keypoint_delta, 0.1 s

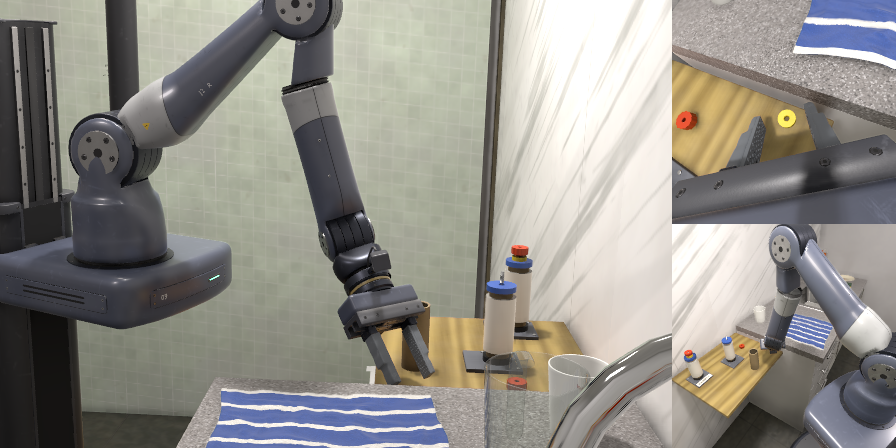R 106 433 1037, 39 71 -59, -84 0 -55, 48. Base. Camera 476, 0 21 98, 100 -1 0

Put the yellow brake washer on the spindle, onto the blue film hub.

R505518493500501499500501499 B500500500
